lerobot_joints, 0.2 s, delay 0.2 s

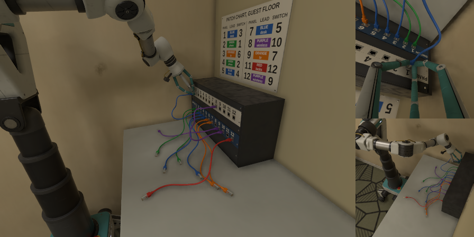R joints 96 -3 -122 80 62 -52 14, 710 193 1015, 55 13 -83, 0 99 15, 6, tips 0 -21 198, 6 0 200, -2 0 199. Torso joints 478. Base. Camera 395 -685 1262, 22 89 -40, 96 -27 -6
{"j1.pos": 96.2, "j2.pos": -3.3, "j3.pos": -121.7, "j4.pos": 80.4, "j5.pos": 62.2, "j6.pos": -51.9, "j7.pos": 14.5, "grip.pos": 4, "thumb_x.pos": 0.0, "thumb_y.pos": -21.3, "thumb_z.pos": 198.2, "index_x.pos": 5.9, "index_y.pos": -0.1, "index_z.pos": 199.8, "middle_x.pos": -1.6, "middle_y.pos": 0.2, "middle_z.pos": 199.4, "t1.pos": 477.8, "forward.pos": 0.0, "left.pos": 0.0, "turn_left.pos": 0.0}

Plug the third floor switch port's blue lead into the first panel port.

{"j1.pos": 96.2, "j2.pos": -3.4, "j3.pos": -121.7, "j4.pos": 80.1, "j5.pos": 61.7, "j6.pos": -51.6, "j7.pos": 14.4, "grip.pos": 8, "thumb_x.pos": 0.0, "thumb_y.pos": -27.3, "thumb_z.pos": 198.2, "index_x.pos": 5.9, "index_y.pos": 2.9, "index_z.pos": 199.8, "middle_x.pos": -5.6, "middle_y.pos": 3.2, "middle_z.pos": 199.4, "t1.pos": 477.8, "forward.pos": 0.0, "left.pos": 0.2, "turn_left.pos": 0.0}
